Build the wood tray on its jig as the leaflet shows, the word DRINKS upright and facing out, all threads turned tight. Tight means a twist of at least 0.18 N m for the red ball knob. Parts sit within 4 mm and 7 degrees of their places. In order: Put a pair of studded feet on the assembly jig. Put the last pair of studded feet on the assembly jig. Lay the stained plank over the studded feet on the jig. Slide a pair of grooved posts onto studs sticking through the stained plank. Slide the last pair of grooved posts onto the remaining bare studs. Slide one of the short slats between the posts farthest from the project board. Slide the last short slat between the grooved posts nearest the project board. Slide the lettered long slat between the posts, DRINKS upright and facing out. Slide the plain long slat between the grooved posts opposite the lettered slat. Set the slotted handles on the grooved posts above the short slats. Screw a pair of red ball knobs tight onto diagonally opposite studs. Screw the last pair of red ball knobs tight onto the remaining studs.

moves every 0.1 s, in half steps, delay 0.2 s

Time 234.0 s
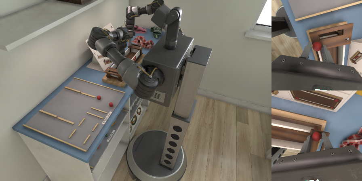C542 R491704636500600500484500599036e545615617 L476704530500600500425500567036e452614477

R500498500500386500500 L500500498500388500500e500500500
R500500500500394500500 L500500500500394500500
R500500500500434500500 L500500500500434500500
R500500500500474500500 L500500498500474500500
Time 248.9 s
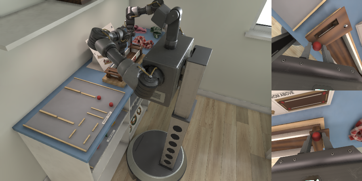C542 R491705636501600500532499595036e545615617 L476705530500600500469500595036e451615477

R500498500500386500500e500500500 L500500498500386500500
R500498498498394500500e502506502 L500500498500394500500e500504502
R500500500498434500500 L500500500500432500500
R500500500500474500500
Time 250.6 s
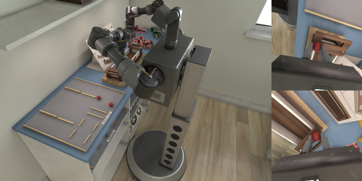C542 R491704636501600500452501588028e545617617 L475705529500600500409500541027e452613477

R500500500502608502500e506510505 L500500500500608500500e516472501
R500500500500608500500e502500500 L502500500500608500500
R500500500500610500500 L502500500500610500500
R500500500500610500500e500498500 L502500500500608500500
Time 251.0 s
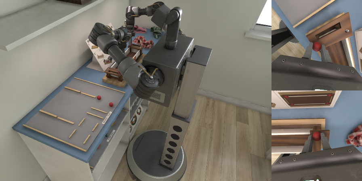C542 R490704636500600500518500598028e546620618 L475705530500600500455500589027e455608478

R500500500502608500500 L502500500500608500500
R500500500502610500500e502502500 L502500500502610500500e508486499
R500500500500608500500e500494498 L502498500502608500500
R500500500500608500500 L502498498500608498500e498498498
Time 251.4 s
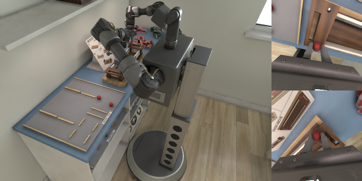C542 R490704636500600500588500548028e547620618 L475705530500600499541501591027e459602479

R500500500500608500500 L502498498500608498500
R500500500500610500500e500500500 L502498498500608500500e496504498
R502500500502610500500 L502498498500610500500
R502500500502610500500e500496500 L502498498500608500500e496504500
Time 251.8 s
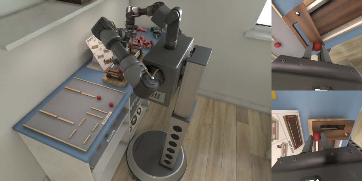C542 R490704636500600500596500473028e547620619 L475705530500600500593500536027e460601479

R502500500500610502500 L502498498500608500500
R500500500500612502500e500502500 L502498498500610500500e498502500
R500500500500612500500e496496498 L502498498500612500500e496506500
R500500500500610500500 L502498498500610500500e498502500
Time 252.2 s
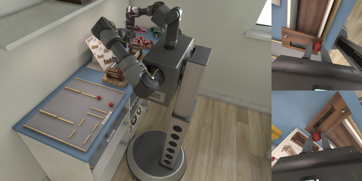C542 R490705636500600501549501413028e547620619 L475705530500600500592500461027e460601478

R500500500500612500500e498498500 L502498498500612500500e500500500
R502500500500612500500e498496498 L502500500498612500500
R502498500500602500500 L502500500498604500500e504498500
R500498500502568500500 L500500498500568500500
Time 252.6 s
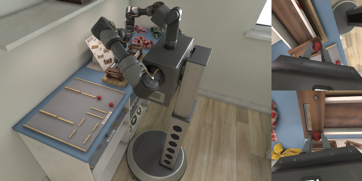C542 R490705636500600501473501404028e547620618 L475705530500600500537501407028e459601478

R500498500502528500500
hold
hold
R500500500500518500500 L498498500500520500500
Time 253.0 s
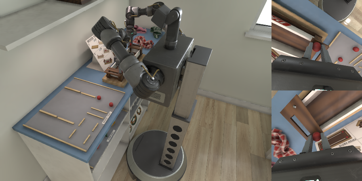C542 R490705636500600501430501428028e546620618 L476705530500600500489500401028e460601478

R500500500500534500500 L498498500500536500500
R500500500500528500500 L500498500500530500500
hold
hold
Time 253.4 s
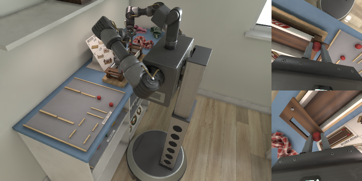C542 R490705636500600501425501434028e546621618 L475705530500600500481500402028e461600478

hold
hold
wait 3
R502502498 L502500500500520500500
L502500500500536500500
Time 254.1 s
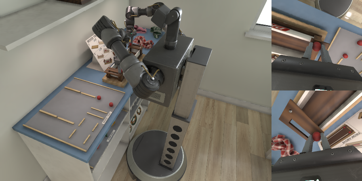C542 R490705636500600501420501440027e546621618 L475705530500600500473500404028e461600479

L500498500500530500500
hold
hold
hold
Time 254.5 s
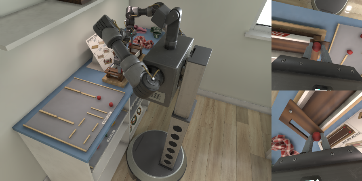C542 R490705636500600501420501440027e546621619 L476705529500600500457500410028e462599479

L500500500502514500500
L500500500502524500500
L500498500500520500500
hold
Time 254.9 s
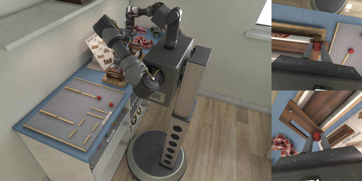C542 R490705636500600501420501440027e547621619 L476705529500600500451500413028e462599479

hold
L502500500500512500500
L502500500500524500500
L502498500500520500500
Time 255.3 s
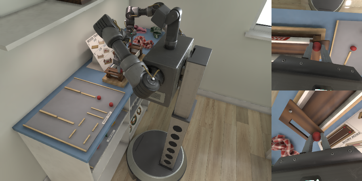C542 R490705636500600501420501440027e547621619 L475705530500600500446500416028e463598479

hold
hold
R502502498500502500517 L500500500500502500517
hold
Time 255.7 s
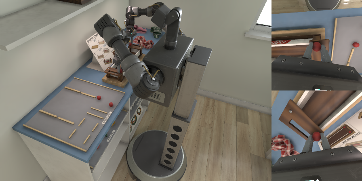C542 R490705636500600501420501441027e547621619 L475705529500600500438500422027e463598479

hold
hold
hold
hold
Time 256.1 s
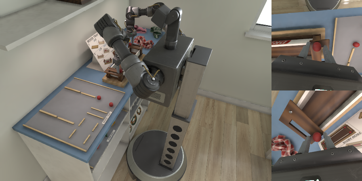C542 R491705636500600501419501441044e547621619 L476705530500600500437500422044e463598479

R500494500 L500496500
R500478500e498480496 L500484500
R498462496500498500500e499464492 L500468500
R494450481500490500500e499458490 L500448498
R489450463500480500500e497458488 L502438496
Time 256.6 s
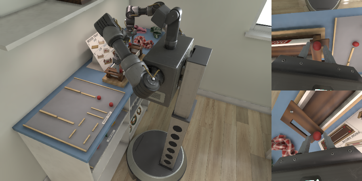C542 R491702636500600501419501441044e547620618 L475703530500600500437500422044e464597479

R484474448500472500500e493464487 L500444498
R483502442500468500500 L500460498
R481522442498466498500 L500478502500500500500
R481528442498466498500
